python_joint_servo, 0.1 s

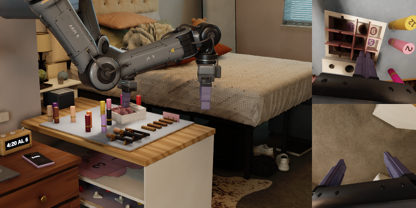R joints 24 -9 -33 83 18 -109 17, 500 7 1078, 0 0 -100, 0 100 0, 94. L joints 6 20 68 55 13 -82 -42, 165 704 867, -9 -7 -99, -65 76 1, 2. Torso joints 731. Base. Camera 423 -1424 1460, -5 96 -27, 100 5 0
right.servo_j([0.425, -0.165, -0.573, 1.444, 0.306, -1.902, 0.296])
right.gripper.move(0.094)
left.servo_j([0.108, 0.357, 1.190, 0.958, 0.227, -1.424, -0.734])
left.gripper.move(0.002)
torso.move(0.731)
base.move(0.000, 0.000, 0.000)

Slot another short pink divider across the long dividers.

left.servo_j([0.113, 0.364, 1.191, 0.937, 0.224, -1.411, -0.733])
left.gripper.move(0.000)
